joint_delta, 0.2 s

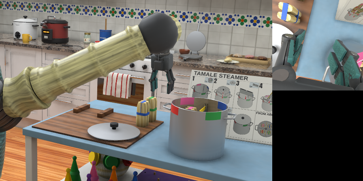R joints 136 49 49 99 -67 -74 25, 779 -327 215, 17 3 -99, 23 -97 1, 61. Torso joints 485. Camera -542 -1225 566, 77 60 -23, 63 -78 5

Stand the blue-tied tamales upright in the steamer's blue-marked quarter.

R481460510507505526541500
